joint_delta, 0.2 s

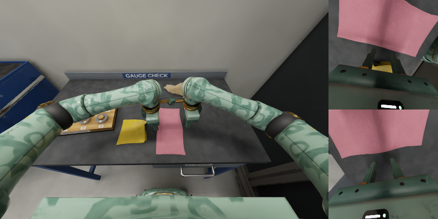R joints 65 28 -68 107 109 -129 22, 439 -112 882, 0 -2 -100, 100 8 0, 39. L joints 72 22 -78 104 105 -114 30, 424 40 882, 0 -7 -100, -100 -7 1, 42. Torso joints 314. Base. Head 0 52. Camera 151 0 1343, 62 0 -79, 0 -100 0

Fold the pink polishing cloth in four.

R503509485518501505552500 L495492505484493499450500 B500500500
